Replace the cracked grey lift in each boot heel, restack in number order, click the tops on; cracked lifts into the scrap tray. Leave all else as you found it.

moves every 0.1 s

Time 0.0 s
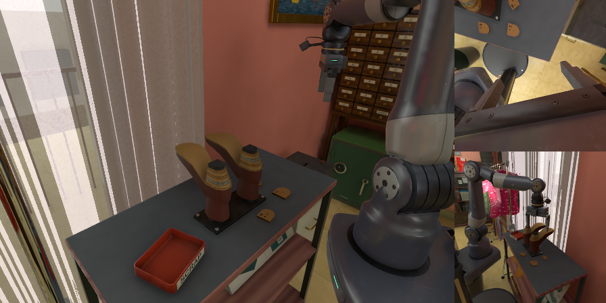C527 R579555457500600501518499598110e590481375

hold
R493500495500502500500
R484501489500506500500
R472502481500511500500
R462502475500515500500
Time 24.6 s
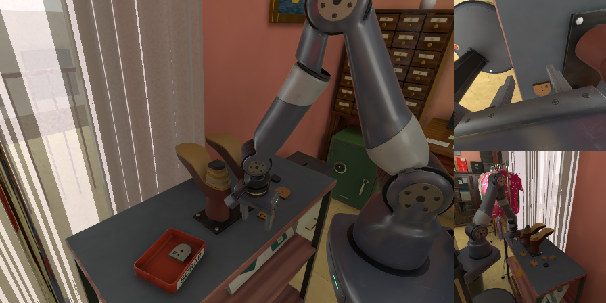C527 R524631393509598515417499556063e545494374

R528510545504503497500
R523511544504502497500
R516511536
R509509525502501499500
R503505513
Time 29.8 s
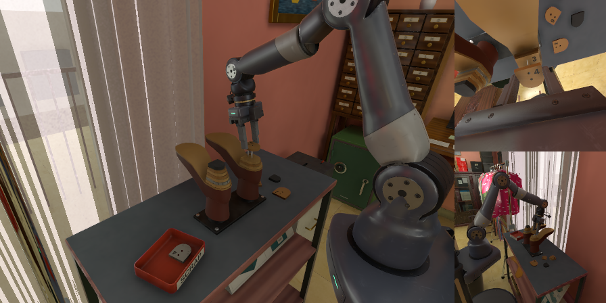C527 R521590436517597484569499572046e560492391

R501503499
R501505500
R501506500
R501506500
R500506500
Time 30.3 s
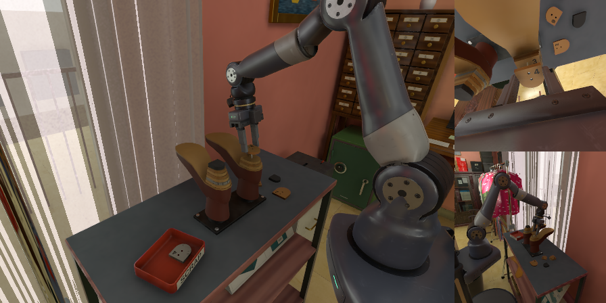C527 R521593436517597484569499572046e560493392

hold
hold
hold
R501506499
R501513499
R500513500
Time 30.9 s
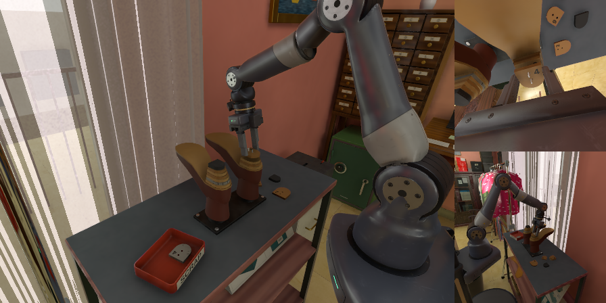C527 R521597436517597484569499572046e558494393

R500509500
R500505500500500501500
hold
R501501500
hold
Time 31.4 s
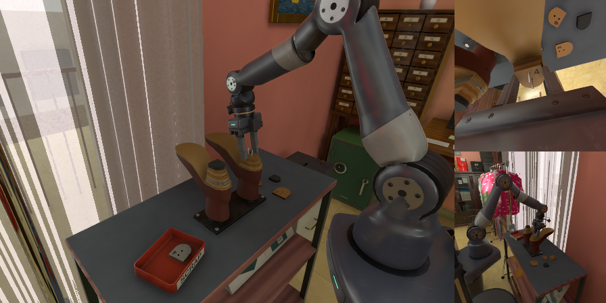C527 R521599436517597484569500572046e558495394

R501501500500500500514
hold
hold
hold
R500496500
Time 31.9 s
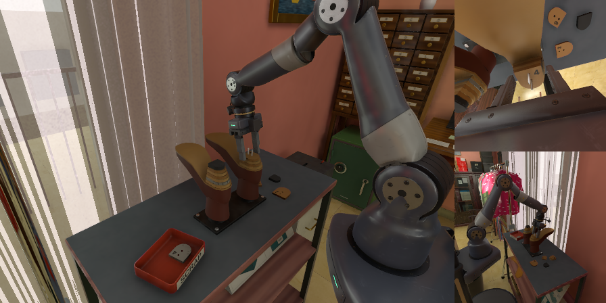C527 R521600436517597484569500572060e558495395

R500482500
R501468501
R506469506
R511478514501500501500
R515493526502500503500
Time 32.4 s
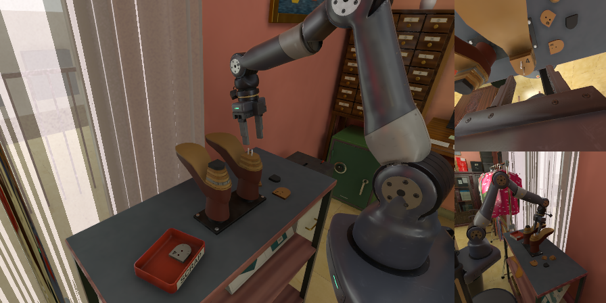C527 R524587441515598485569500572060e562492392

R518506537503500503500
R515518541503500503500
R509526539504500504500
R504531536504500504500
R500535534504500504500
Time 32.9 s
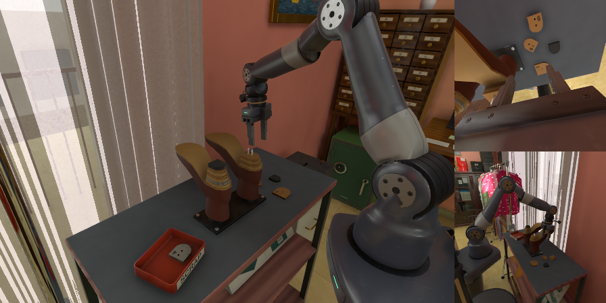C527 R529598460510599490569500572060e563498404

R497538531504500504500
R495540528504500504500
R493541523504500504500
R493543520504500504500
R493543516504500504500
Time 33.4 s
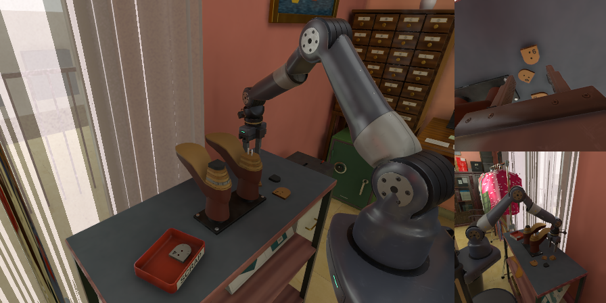C527 R526622476502600497569500572060e559511417

R494542511504500503500
R496533506503500502500
R498521502
R500510500
hold
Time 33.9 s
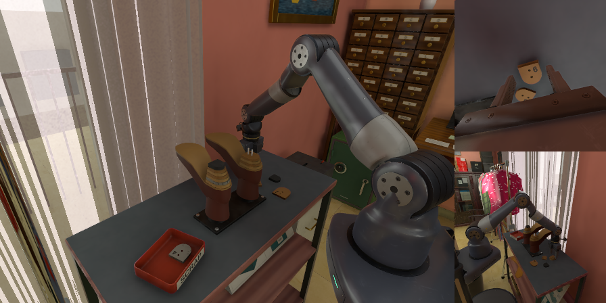C527 R525636478500600501569500572060e556520423

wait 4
R501499498
hold
hold
hold
R500507499
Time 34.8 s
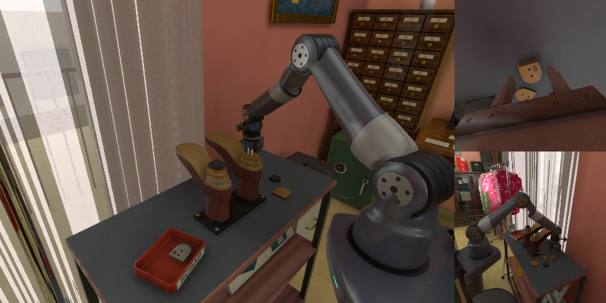C527 R525635478500600501569500572060e556520423

R500515499500499500500
R500516499
R500511500500500501460
R501506500500500501460
R501502499500500500460
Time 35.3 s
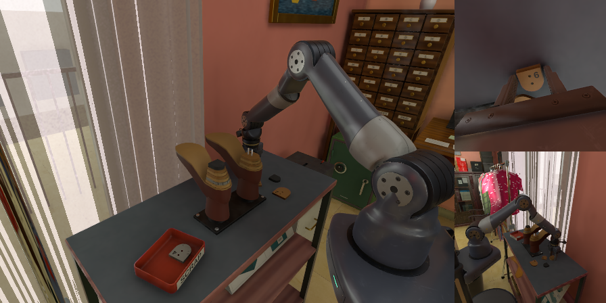C527 R525642478499600500569500573047e555524425

R500500499500500500460
R500500499500500500490
R501500500500500500490
R501500500501500500490
hold
R500500499500500500500
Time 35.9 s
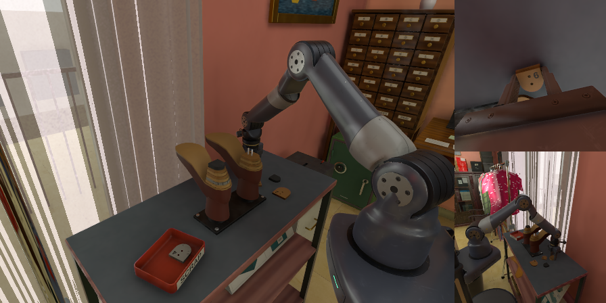C527 R525642478499600501569500573043e554524425

hold
hold
R501495499
R501488499
R501477499
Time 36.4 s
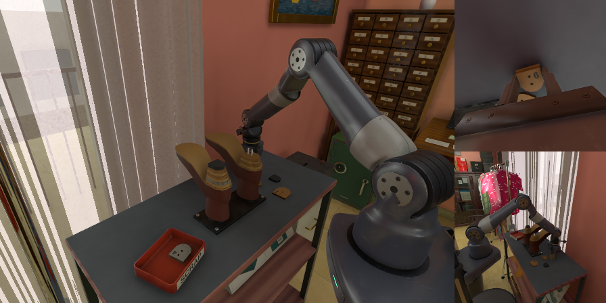C527 R525639478499600501569500573043e555523425

R502468498
R503464496
R504464493
R504465491
R505466489
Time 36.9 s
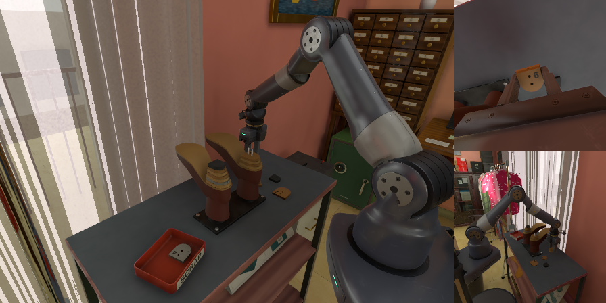C527 R526622475499600501569500573043e559511417

R505467486
R505467484
R505468482
R505470481
R504471478
